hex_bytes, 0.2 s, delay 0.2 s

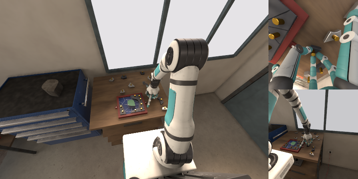R 159 765 519, 0 100 0, 100 0 -5, 18, tips 0 -17 147, 113 -37 129, 10 14 147, -10 14 147, -113 -37 129. Base. Camera 804, 0 79 62, 100 0 0

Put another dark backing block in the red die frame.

800800800800800800FFF80082A8018008008007EC7E080181C7D7803800800800800800800
